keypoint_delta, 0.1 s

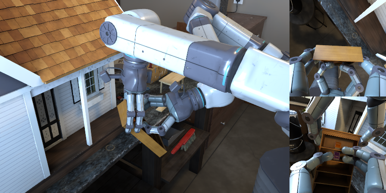R -14 403 579, -93 30 -21, -29 -26 92, 19, tips 0 -19 129, 12 17 130, -12 18 130. L -38 385 573, -12 99 -2, -22 0 98, 83, tips 0 52 145, 12 -49 147, -12 -49 146. Camera 561, 0 49 87, 100 0 0

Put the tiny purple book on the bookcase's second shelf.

R501499500501502496498499504t500500500i500499500m500500500 L500500500503500486497499514t500488500i500511500m500511500
